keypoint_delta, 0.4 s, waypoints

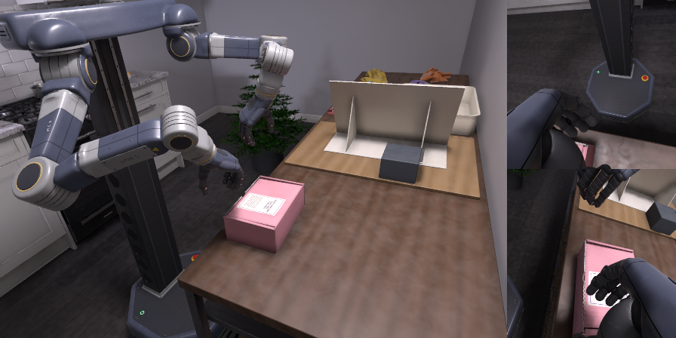R -128 423 676, -21 97 13, 73 7 68, 50, tips 15 14 124, 21 79 125, 4 80 125, -13 80 121, -27 82 109. L -8 381 893, 26 92 28, 94 -30 13, 50, tips 15 -14 124, 21 -79 125, 4 -80 125, -13 -80 121, -28 -82 109. Base. Camera 587, -4 49 87, 100 8 0

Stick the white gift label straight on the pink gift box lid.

R475468467499500499498500500t500500500i500500500m500500500r500500500l500500500 L506497502493502507493500502t500500500i500500500m500500500r500500500l500500500 B500500500
